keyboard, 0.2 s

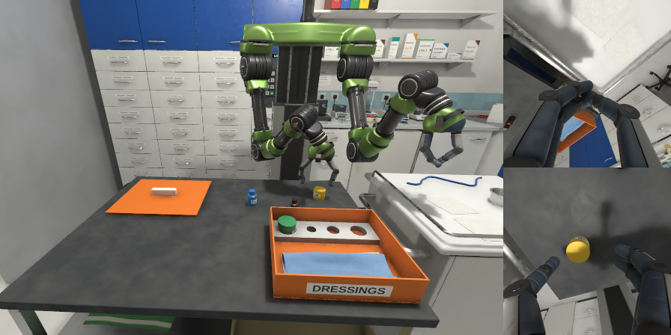R 244 368 747, 0 100 0, -96 -1 29, 81, tips 0 -50 146, 12 49 147, -12 48 147. L 536 236 601, 3 98 -22, 62 -19 -76, 0, tips 0 0 140, 12 0 144, -12 4 142. Base. Camera 1318, 0 39 92, 100 -1 0

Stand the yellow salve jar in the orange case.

R> d1 f17 s1 x1
